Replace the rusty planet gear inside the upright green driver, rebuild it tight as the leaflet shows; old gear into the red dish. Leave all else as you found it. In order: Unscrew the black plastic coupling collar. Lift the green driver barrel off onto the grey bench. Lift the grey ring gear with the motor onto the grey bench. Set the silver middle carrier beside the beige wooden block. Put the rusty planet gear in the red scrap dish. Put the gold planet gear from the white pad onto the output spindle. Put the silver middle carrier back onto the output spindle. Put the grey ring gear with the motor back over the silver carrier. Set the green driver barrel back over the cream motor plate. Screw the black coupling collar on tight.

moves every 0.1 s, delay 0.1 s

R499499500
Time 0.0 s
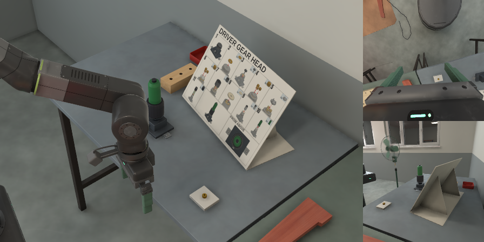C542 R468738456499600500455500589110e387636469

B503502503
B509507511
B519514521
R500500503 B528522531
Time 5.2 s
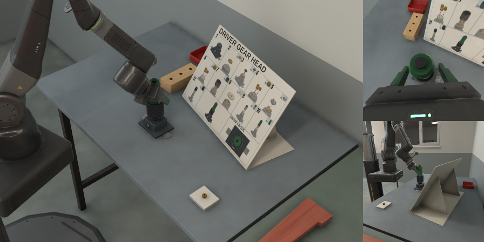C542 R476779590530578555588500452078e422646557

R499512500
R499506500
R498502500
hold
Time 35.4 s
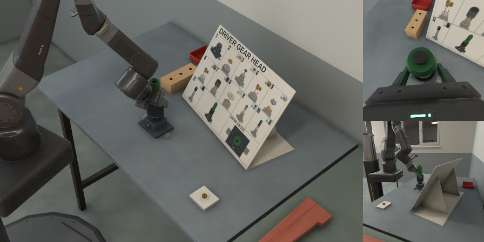C542 R476781590528578557590501456072e425647556

R499499500500501499500
R499499500
hold
R499499500500500500476
hold
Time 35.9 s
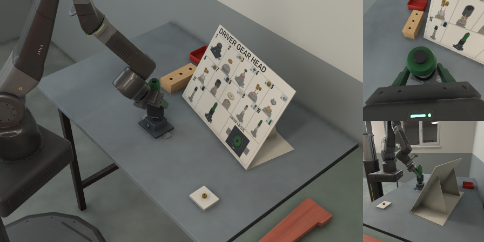C542 R476781590530577556588500453072e424647556

hold
hold
hold
hold
R498500501500498500500
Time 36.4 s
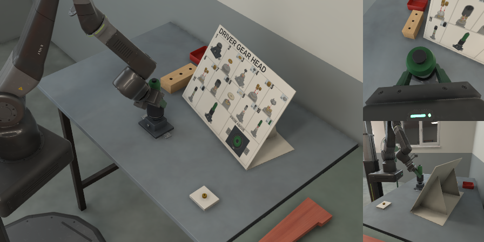C542 R476781590530577556588500453057e424647556

R498500501500493500500
R498499501500486500500
R498499502500476500500
R497499502500468500500
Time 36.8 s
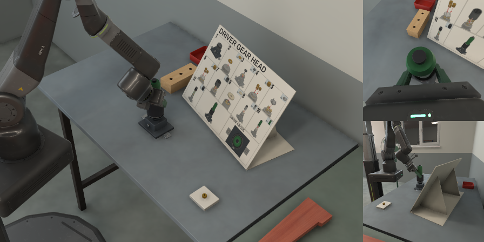C542 R476781590517578560596500472057e426648556

R497499502500465500500
R496499502500464500500
R496499502500463500500
R496499502501462500500
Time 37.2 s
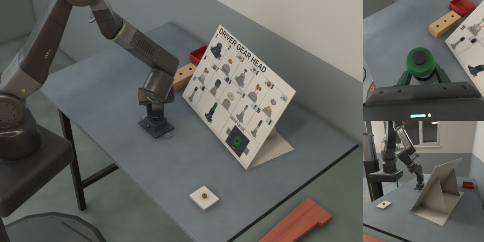C542 R475780590484578560597500525057e434654557

R496500501501463500500
R496500501501463500500
R496500501501463500500
R496500500501463500500
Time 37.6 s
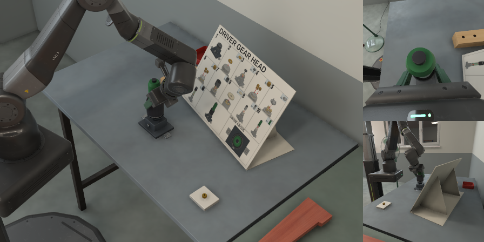C542 R474780589454578543569500573057e441661564

R496500500501463500500
R496500500501462500500
R496500499500462500500
R497500499500463500500
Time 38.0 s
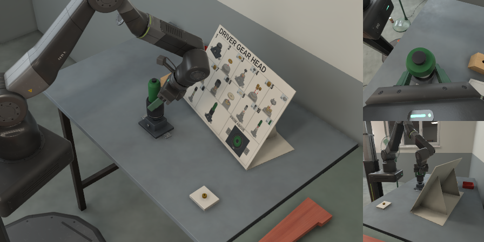C542 R474780589440578516527500596057e444666571

R497500499500463500500
R497500499500463500500
R498500498500463500500
R498500498500463500500
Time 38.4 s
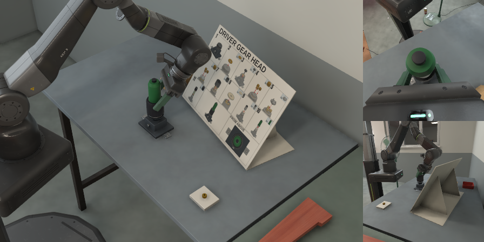C542 R474780588441578478466500594057e442670584

R498500498500462500500
R499500498500462500500
R499500498500463500500
R499500499500463500500
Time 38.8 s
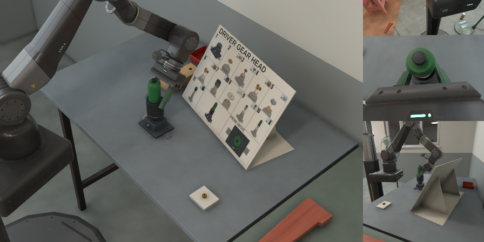C542 R474780587462578451421500561057e436668593

R500500499499463500500
R500500499499463500500
R500500499500463500500
R501500500500463500500
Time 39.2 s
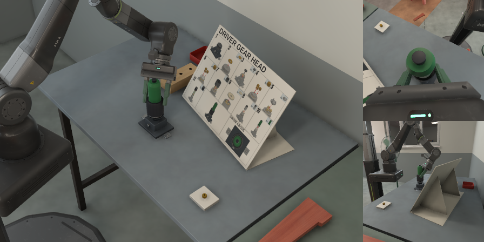C542 R475780587493578437401500511057e427663597

R501500500500463500500
R501500500500463500500
R501499500500463500500
R501499501500463500500
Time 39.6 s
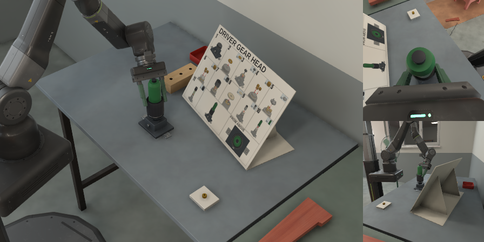C542 R476780587524577441407500463057e420659596

R501499501500463500500
R501499501500463501500
R501499502501464501500
R500500502501467501500
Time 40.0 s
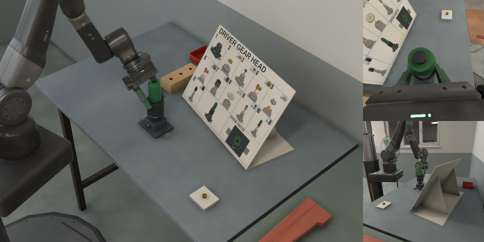C542 R477780587551577462440499420057e417653590

R499500501501475500500
R498500501501485500500
R498500500500493500500
hold
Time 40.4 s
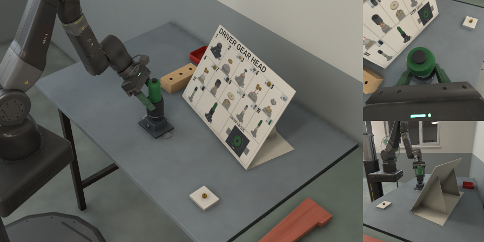C542 R477780588560577480469500405057e419649579

hold
R499500500501500501513
hold
hold
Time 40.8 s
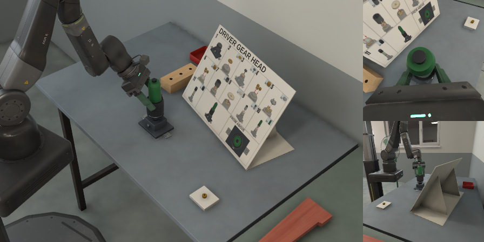C542 R477780588560578481469500405057e419649579

hold
hold
hold
hold
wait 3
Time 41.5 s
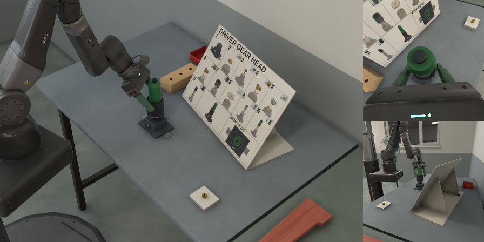C542 R477780588560578481469500405070e419649579

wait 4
R499494499500500501500
R499488499501500504500
R499484499502501507500
R499482500503501510500
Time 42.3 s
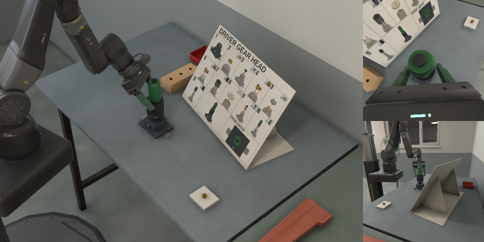C542 R477777587556580482469500405070e414646576

R499482501503500511500
R499484500504500512500
R499487499504500513500
R498489500504500514500
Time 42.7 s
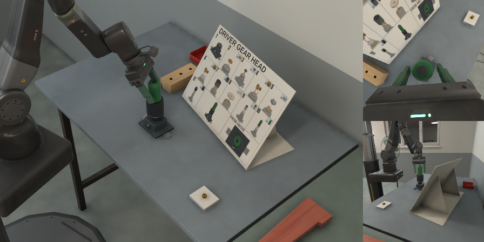C542 R477771587544589486468500405070e407642574

R497489500504500516500
R496490500505500520500
R496491501506500522500
R497494501506500519500
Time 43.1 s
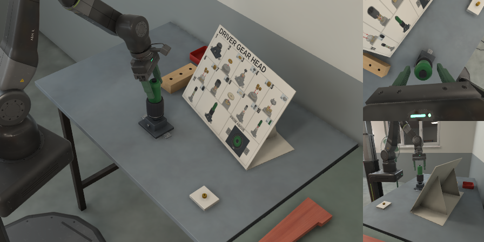C542 R476766588517598495469500405070e406641570

R498496500504500514500
R498498499502500508500
hold
hold
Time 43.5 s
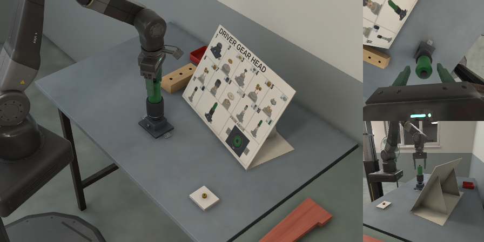C542 R475764588500600501469500405070e410642570

hold
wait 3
R500500499
hold
R500499499
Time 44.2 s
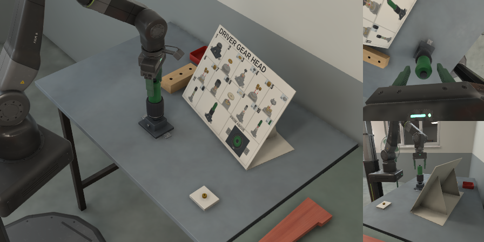C542 R475765588500600500469500405070e410642570

R500499499500500500460
hold
hold
hold
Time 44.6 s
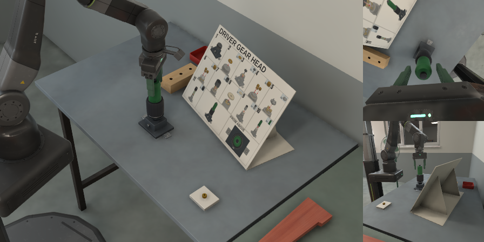C542 R476764588500600500469500405045e410642570

hold
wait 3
R499498500
R499497500
R499496500
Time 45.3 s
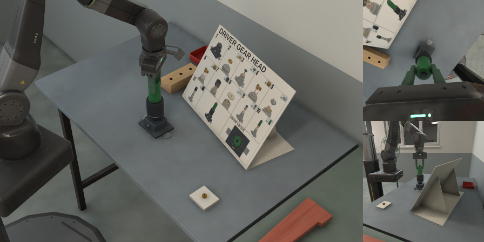C542 R476764588500600500469500405041e410642570

R499495500
R499495500
R499495500
R499496500
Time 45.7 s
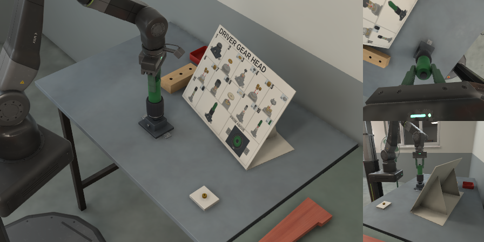C542 R476762588500600500469500405041e409642569

hold
hold
hold
R499492499
R499483499
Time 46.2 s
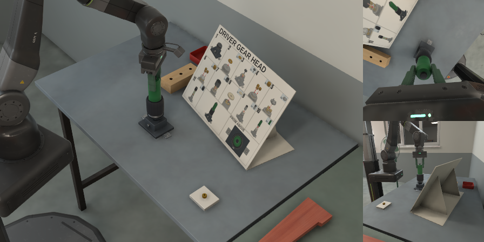C542 R476761588500600500469500405041e408641568

R498473499
R498466500
R499461500
R499459499
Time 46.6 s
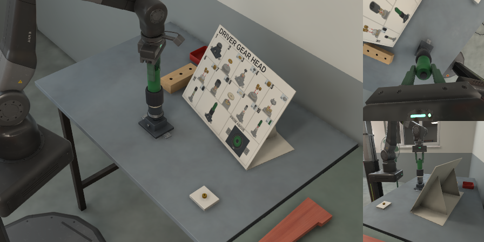C542 R476747588500600500469500405041e401638565

R499463498500504500500
R497469496500509500500
R493478487500516500500
R489487476500521500500
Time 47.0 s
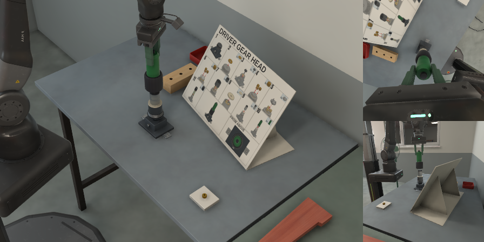C542 R474734585500600500456500410041e394635560

R485501467500526500500
R484514463500529500500
R485525465500530500500
R486531469499530500500
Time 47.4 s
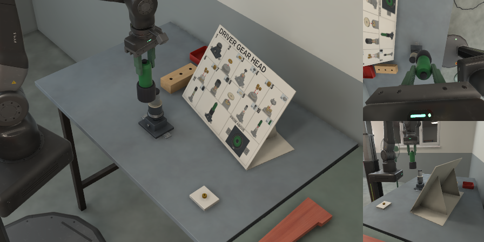C542 R468739571500600501423501436041e389633555

R488535474499531500500
R489538478500531500500
R491541481500530500500
R493542485500530500500
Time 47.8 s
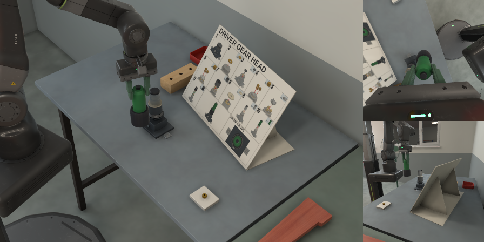C542 R463756561500600500403500477041e395635555

R495543490500530500500
R496542494500528500500
R498535497500521500500
R498527498500514500500
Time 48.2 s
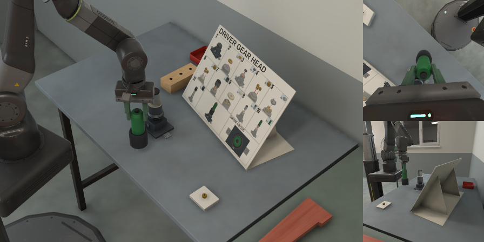C542 R462774558500600500401500516041e408639558

R499520499
R499517500500502500500
R499518500
R499521500
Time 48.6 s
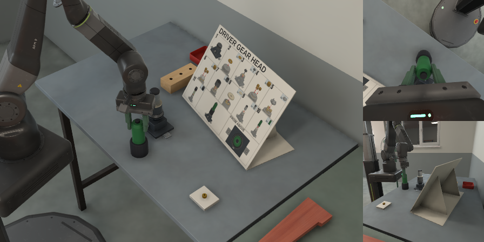C542 R462782557500600500403500523041e415642560

R499520500
R499517500
R499512500
R499509500
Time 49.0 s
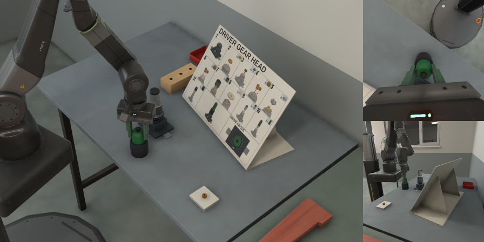C542 R462791557500600500403500523041e424648563

hold
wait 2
R499500500500500500526
hold
hold
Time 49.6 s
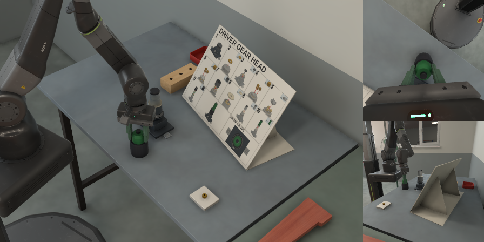C542 R462792557500600500403500522041e425648563

hold
hold
hold
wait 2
R499492501
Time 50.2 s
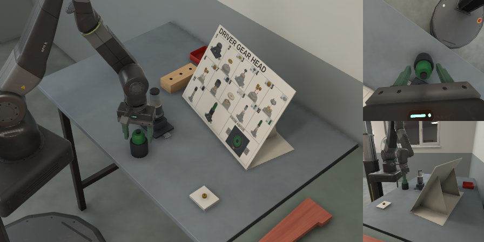C542 R462792557500600500403500522067e425648563

R499483501
R500471501500502499500
R501462505500505500500
R505458516500510500500
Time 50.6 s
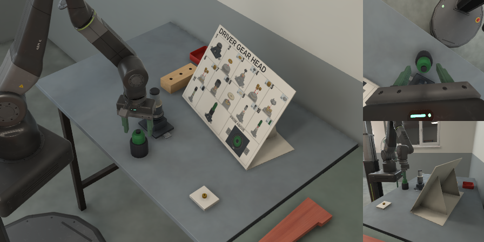C542 R463781558500600500403500526067e415642560

R511460529500514500500
R516466540500516500500
R518474546500516500500
R518484547501515500500
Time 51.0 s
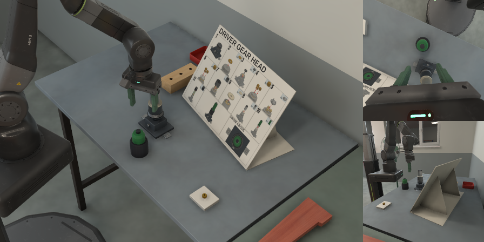C542 R469766574501600499412501547067e406639563

R517493543501514500500
R512505531500511500500
R506517518500507500500
R502531507501503500500
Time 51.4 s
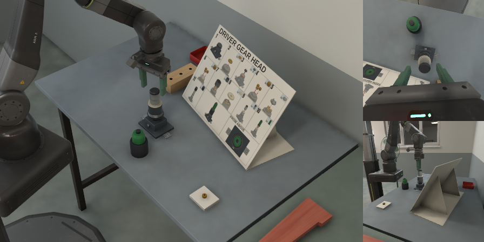C542 R475766587500600499420501560067e410642569

R500539501501501500500
R499535499
R499527499
R499518499
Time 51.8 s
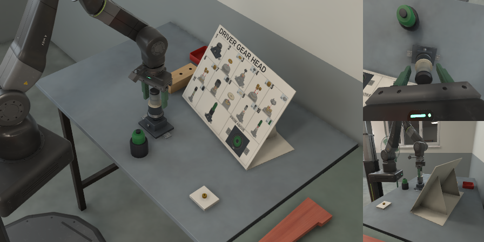C542 R475781588500600500421500562067e419648575

R499512500
R499506500
hold
hold
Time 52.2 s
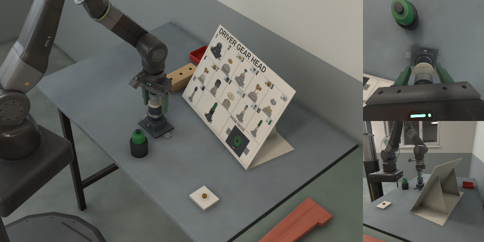C542 R475786588500600500421500562067e423651577

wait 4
R498499499
hold
R498499499
R499499499500500500470
